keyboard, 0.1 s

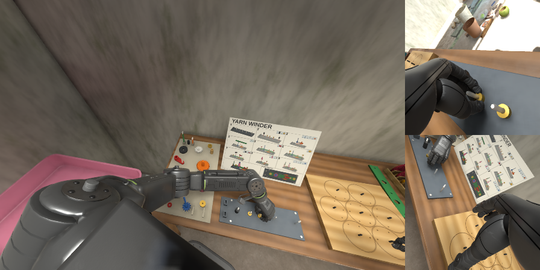R 571 491 -3, 0 100 0, -43 0 90, 81, tips 13 -10 103, 18 89 104, 3 90 105, -11 90 102, -24 88 86. L 255 677 162, 0 100 0, -72 0 70, 8, tips 13 -28 104, 20 -49 105, 5 -47 105, -8 -35 47, -18 -35 43. Base. Camera 700, 0 72 70, 100 0 0

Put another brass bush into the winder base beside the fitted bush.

L> x8 thumb -1 4 2 index 1 -2 1 middle 0 -2 2 ring 0 -2 -1
